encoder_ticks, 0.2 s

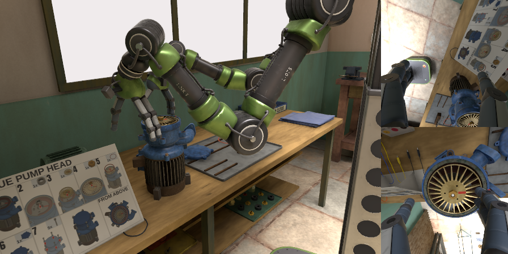R joints -34 42 76 26 -77 148, 616 212 330, 5 13 -99, -35 -93 -14, 118, tips 0 -69 146, 12 66 147, -12 66 148. L joints 42 26 117 30 -110 152, 474 510 370, 0 0 -100, 100 -7 0, 126, tips 0 75 145, 12 -74 147, -12 -74 147. Torso joints 656. Base. Camera 9 1025 592, 47 -83 -31, -88 -48 -4
1661,2529,2909,2347,1170,3736,118,0,-69,146,12,66,147,-12,66,148,2531,2338,3382,2388,799,3779,126,0,75,145,12,-74,147,-12,-74,147,656,0,0,2048

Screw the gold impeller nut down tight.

1661,2529,2909,2347,1170,3736,126,0,-75,146,12,74,146,-12,74,146,2531,2338,3382,2388,799,3779,126,0,75,145,12,-74,147,-12,-74,147,656,0,0,2048
